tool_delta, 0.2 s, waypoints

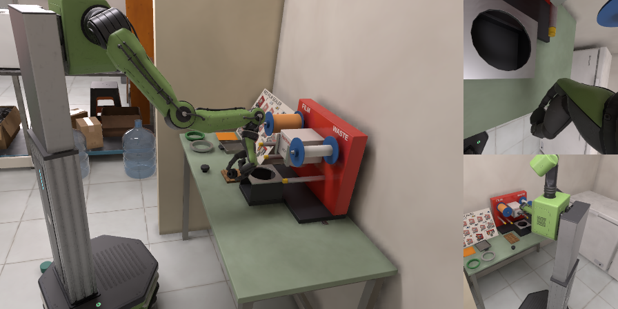R 57 625 1106, -69 70 -20, 65 46 -60, 22, tips 15 21 124, 16 70 125, 7 45 62, -10 43 56. Base. Camera 775, 3 44 90, 100 -8 0

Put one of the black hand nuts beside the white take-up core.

R471516482494482477485t502521495i502479494m500500500r500500500 B500500500
